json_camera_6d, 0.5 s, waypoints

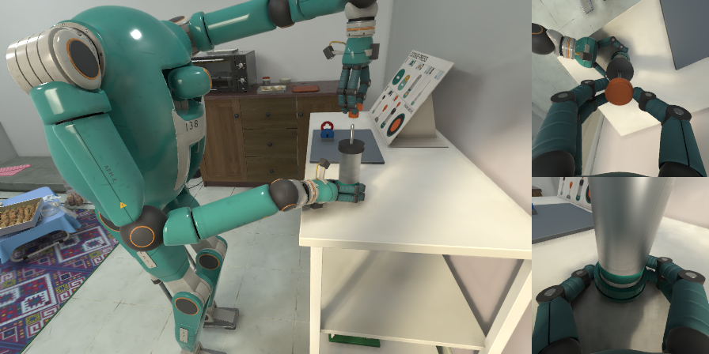R 227 27 781, 80 -6 59, 59 24 -77, 65, tips 0 -43 145, 12 37 145, -12 42 146. L 212 -172 674, 7 88 47, 65 -39 65, 29, tips 0 23 144, 12 -23 146, -12 -23 146. Base. Camera 1205, -7 -88 -47
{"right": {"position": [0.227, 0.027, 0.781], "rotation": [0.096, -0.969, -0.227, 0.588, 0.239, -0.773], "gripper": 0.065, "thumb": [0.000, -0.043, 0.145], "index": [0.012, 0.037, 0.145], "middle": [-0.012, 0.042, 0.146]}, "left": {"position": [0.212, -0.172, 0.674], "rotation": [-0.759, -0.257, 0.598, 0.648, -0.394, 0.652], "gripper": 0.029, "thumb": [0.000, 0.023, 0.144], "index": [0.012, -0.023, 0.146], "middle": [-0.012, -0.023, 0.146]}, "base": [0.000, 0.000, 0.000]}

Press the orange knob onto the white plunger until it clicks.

{"right": {"position": [0.227, 0.027, 0.781], "rotation": [0.097, -0.969, -0.227, 0.588, 0.240, -0.773], "gripper": 0.063, "thumb": [0.000, -0.042, 0.146], "index": [0.012, 0.037, 0.146], "middle": [-0.012, 0.040, 0.146]}, "left": {"position": [0.211, -0.168, 0.672], "rotation": [-0.759, -0.256, 0.599, 0.648, -0.392, 0.653], "gripper": 0.014, "thumb": [0.000, -0.010, 0.127], "index": [0.012, 0.005, 0.135], "middle": [-0.012, 0.005, 0.135]}, "base": [0.000, 0.000, 0.000]}
